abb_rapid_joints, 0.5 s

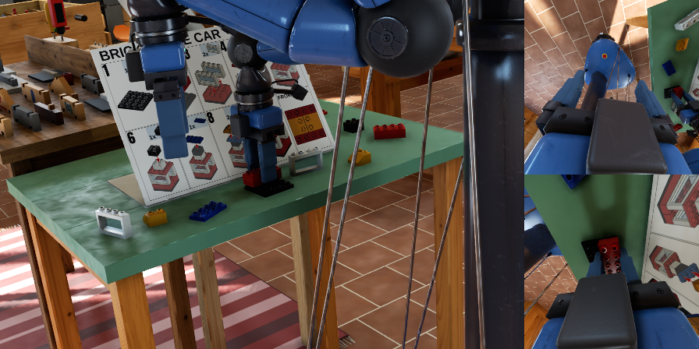R joints -22 -7 93 0 -86 -49, 363 -103 27, 0 0 -100, 95 -33 0, 31. L joints 5 -29 142 0 -113 35, 242 230 208, 0 0 -100, 64 -77 0, 94. Torso joints 771. Base. Camera -377 880 460, 57 -75 -34, -82 -57 -10
T_ROB_R: MoveAbsJ [-21.7,-7.2,92.9,0.0,-85.6,-49.3], vmax, fine, tool0;
T_ROB_R: g_MoveTo 30.7;
T_ROB_L: MoveAbsJ [5.2,-28.8,141.9,0.1,-113.2,34.8], vmax, fine, tool0;
T_ROB_L: g_MoveTo 94.0;
Set_torso [771.3];
Set_base [0.0,0.0,0.0];

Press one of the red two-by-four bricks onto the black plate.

T_ROB_R: MoveAbsJ [-21.9,-7.6,94.2,-0.1,-86.5,-49.1], vmax, fine, tool0;
T_ROB_R: g_MoveTo 0.4;
T_ROB_L: MoveAbsJ [5.2,-28.6,142.0,0.1,-113.4,34.9], vmax, fine, tool0;
